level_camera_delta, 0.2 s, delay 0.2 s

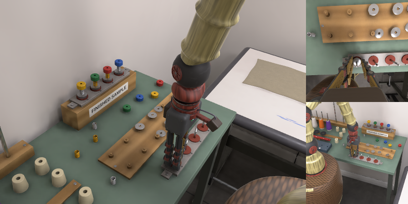R 106 589 533, 0 100 0, 54 0 84, 28. Camera 623, 4 60 80, 100 -7 0

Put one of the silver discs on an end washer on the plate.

R501500500500500500512
